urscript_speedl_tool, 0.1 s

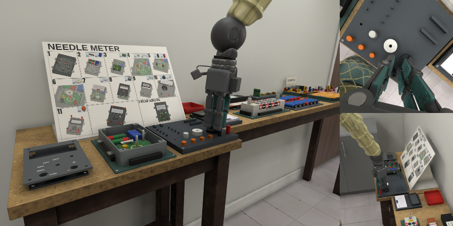R 131 178 586, -6 100 3, 57 1 82, 20. Camera 219, 0 26 97, 100 -2 0

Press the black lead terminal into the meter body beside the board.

speedl(in_tool([0.000, 0.000, 0.000, 0.00, 0.00, 0.00]), a=5)
rq_move(210)
